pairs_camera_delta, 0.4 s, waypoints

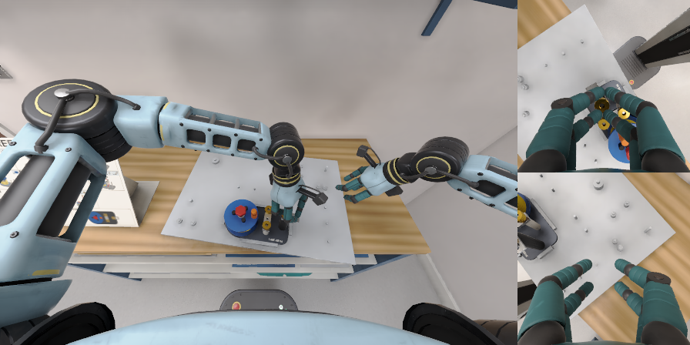R 270 45 520, -30 32 90, 73 -53 43, 30, tips 19 -23 131, 19 23 131, -19 23 131, -19 -23 131. L 86 109 470, 18 72 67, -64 60 -48, 0, tips 18 9 130, 19 -7 130, -19 -10 130, -19 7 130. Base. Head 0 52. Camera 581, 0 -62 -78

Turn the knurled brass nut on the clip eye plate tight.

R: position x=+0 y=+1 z=-1 rotation rx=+0.1 ry=+0.0 rz=+0.0 grip=+1 thumb thumb_x=+0 thumb_y=+0 thumb_z=+0 index index_x=+0 index_y=+0 index_z=+0 middle middle_x=+0 middle_y=+0 middle_z=+0 ring ring_x=+0 ring_y=+0 ring_z=+0 | L: position x=-15 y=-2 z=-3 rotation rx=+4.2 ry=-31.3 rz=-22.4 grip=+32 thumb thumb_x=+0 thumb_y=+16 thumb_z=+1 index index_x=+0 index_y=-17 index_z=+1 middle middle_x=+0 middle_y=-15 middle_z=+1 ring ring_x=+0 ring_y=+18 ring_z=+1 | base forward=+0 left=+0 turn_left=+0.0
